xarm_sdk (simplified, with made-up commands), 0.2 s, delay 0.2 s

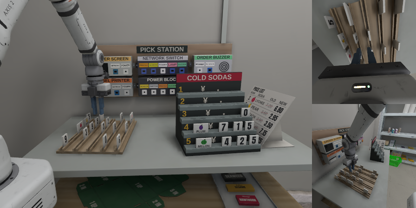R 585 -32 94, 1 -1 -100, -4 -100 1, 19. Camera -226 -404 337, 96 15 -24, 15 -99 -1
arm.set_servo_cartesian([584.8, -31.5, 94.4, 179.5, -0.6, -2.4])
arm.set_gripper_position(148)

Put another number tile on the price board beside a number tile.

arm.set_servo_cartesian([614.6, -3.9, 80.6, 180.0, 0.0, 4.6])
